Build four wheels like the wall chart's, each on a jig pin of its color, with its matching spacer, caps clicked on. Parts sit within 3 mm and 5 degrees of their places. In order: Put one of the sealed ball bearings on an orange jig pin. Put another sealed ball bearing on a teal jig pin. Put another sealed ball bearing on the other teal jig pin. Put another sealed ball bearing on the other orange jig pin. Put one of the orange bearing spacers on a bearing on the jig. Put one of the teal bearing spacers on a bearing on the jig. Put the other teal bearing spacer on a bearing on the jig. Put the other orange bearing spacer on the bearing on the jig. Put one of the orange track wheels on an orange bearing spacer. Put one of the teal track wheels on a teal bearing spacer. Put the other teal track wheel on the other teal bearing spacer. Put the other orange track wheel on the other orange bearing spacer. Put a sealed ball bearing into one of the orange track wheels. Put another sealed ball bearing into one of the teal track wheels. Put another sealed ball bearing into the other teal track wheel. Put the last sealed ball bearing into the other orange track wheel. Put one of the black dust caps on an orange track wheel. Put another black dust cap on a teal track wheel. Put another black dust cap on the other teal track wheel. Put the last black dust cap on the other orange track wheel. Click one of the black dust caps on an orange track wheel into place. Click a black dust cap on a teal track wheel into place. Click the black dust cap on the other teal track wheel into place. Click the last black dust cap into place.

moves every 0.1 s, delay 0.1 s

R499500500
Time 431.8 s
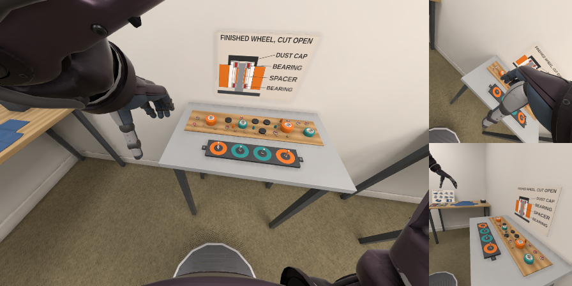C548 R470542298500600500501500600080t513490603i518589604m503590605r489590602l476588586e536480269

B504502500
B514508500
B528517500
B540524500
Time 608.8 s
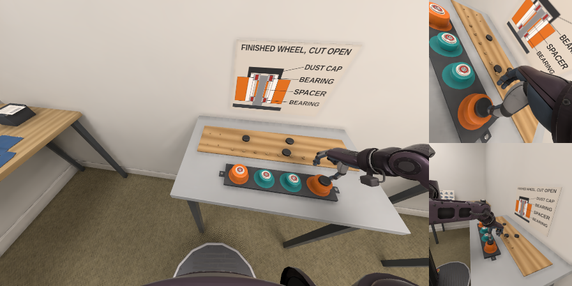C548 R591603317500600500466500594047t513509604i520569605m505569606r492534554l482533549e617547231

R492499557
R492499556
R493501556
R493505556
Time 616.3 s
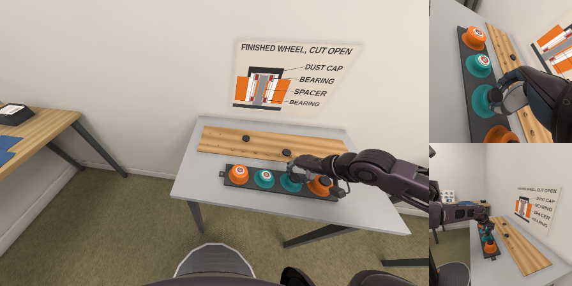C548 R569610312500600500443500582029t513516604i520558605m505558605r491536547l482536543e617550239

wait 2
Rt501510498i499496499m500494498
Rt500503500i500499500m500498500
Rt500499500i500501500m500501500
Rt500497500i500503500m500503500
Rt500495500i500505500m500505500
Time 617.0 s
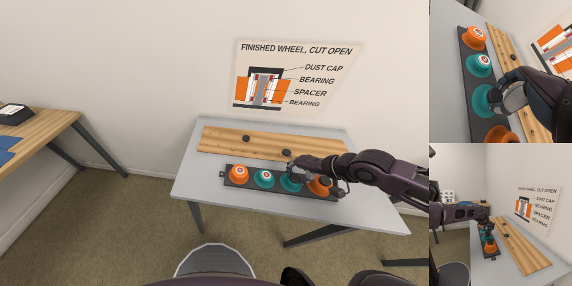C548 R569610312500600500443500582032t513514605i521560606m506559606r491536547l482536543e617550239

Rt500492500i500510500m500511500r500500503l500499503
Rt500496500i500508500m500509500r500499503l501498504
Rt500499500r500498506l501497504
R499499500i499501500m500501500r500500503l500499503
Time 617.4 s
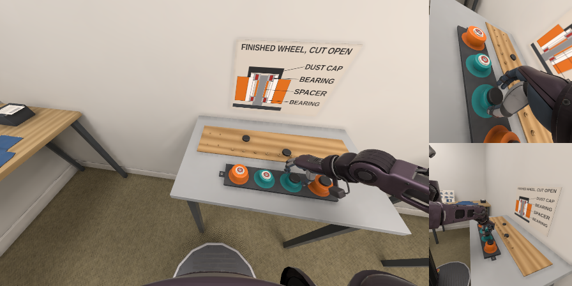C548 R569610312500600500443500582048t513508605i520569606m506569606r491535550l482534546e617550239

R499493501500505500500t500501500r500500503l500500503
R500487504500510500500
R502486517500515500500r500500502
R506489532500517500500
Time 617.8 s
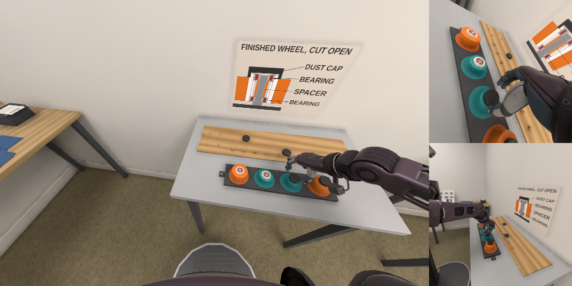C548 R570606315500600500454500589047t513509605i520569606m506570606r491534554l482533549e617550240

R509494544500519500500r500500501l500500501
R510499548500520500500r500500501
R510503548500520499500e493511539
R509506546501520499500r500499501
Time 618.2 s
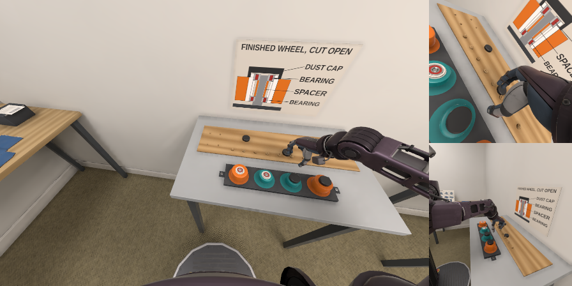C548 R573605331499600499476501597047t513509605i520569606m506570606r491534555l482533550e616554250

R508512539501519499500
R506519530501519500500
R503517517501515499500
R501512506501510499500
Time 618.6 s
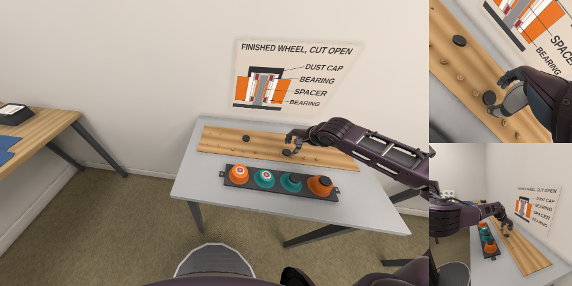C548 R577610345499600500503500600047t513509605i520569606m506570606r491533556l482533550e612558264

hold
hold
hold
hold
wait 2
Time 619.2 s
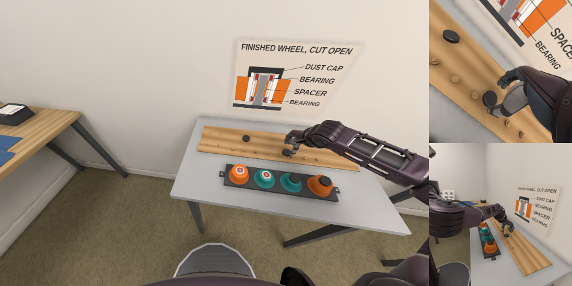C548 R577612346500600500509500600047t513509605i520569606m506570606r491533556l482533550e611560266

hold
R499500499
hold
hold
R499499499
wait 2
R499504500
R499508500
R499512499
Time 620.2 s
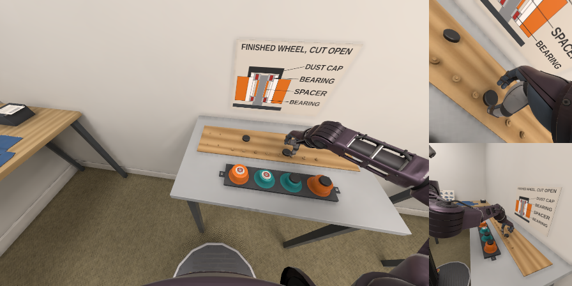C548 R577613346500600500509500600047t513509605i520569606m506570606r491533556l482533550e611560266

R499512499
R499509499
R499506499
hold
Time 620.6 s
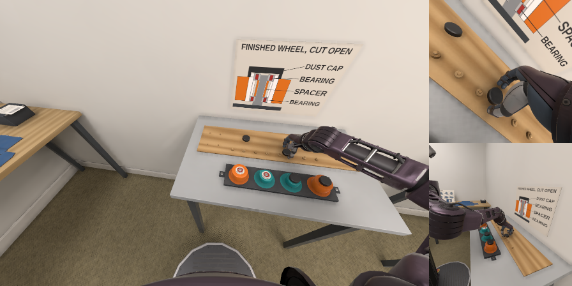C548 R577618346500600500508500600047t513509605i520569606m506570606r491533556l482533550e610562266

hold
hold
Rt500505500i500496500m500494500
hold
R499500500t500505500i500495500m500494500
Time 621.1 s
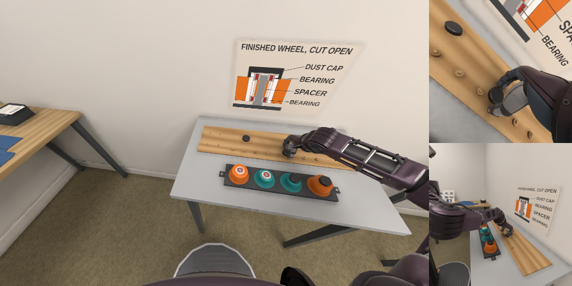C548 R577618346500600500508500600043t513512605i520567606m506566606r491533556l482533550e610562266

Rt500504500i500495500m500494500
Rt500504500i500494500m500494500
Rt500504500i500494500m500494500
Rt500499500i500494500m500498499
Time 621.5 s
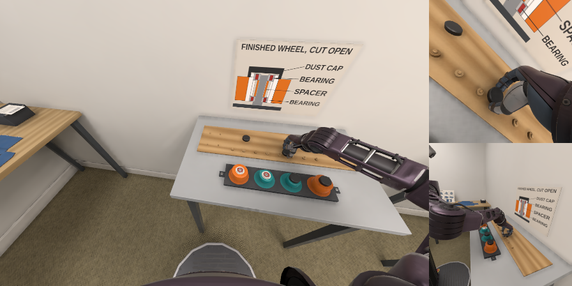C548 R577618346500600500509500600032t513516605i520561606m506560606r491533556l482533550e610562266

Rt500504499i500498499m500497498
Rt500509498i500497499m499495498r500501498l501500499
Rt501514497i499495498m499494498r500500497l501500498
R500496499
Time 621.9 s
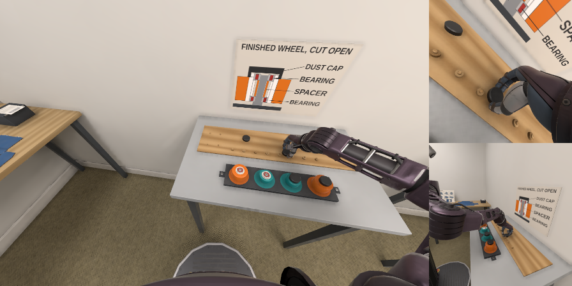C548 R577618346500600500508500600030t513517604i520560605m505559605r491534555l482533549e610562266

R499491499500499500500i499493499m500493498r500500498l501500498
R497483497500495500500r500500498l501500498
R492476493500488500500r500500498
R485474487500483500500t500512498r500500498l500500498
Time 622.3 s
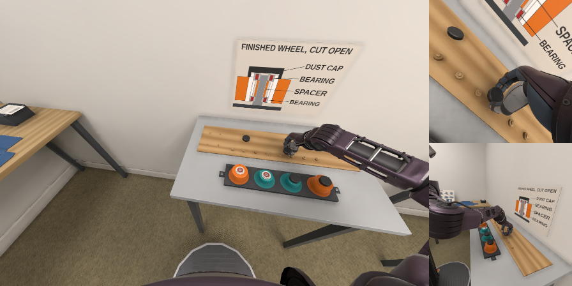C548 R576614345500600500504500600029t513517604i520560606m505559605r492534552l483533547e611561265

R478478479500481500500
R472486473500481500500r500500498l500500498
R469492470499481500500
R468496470499481500500
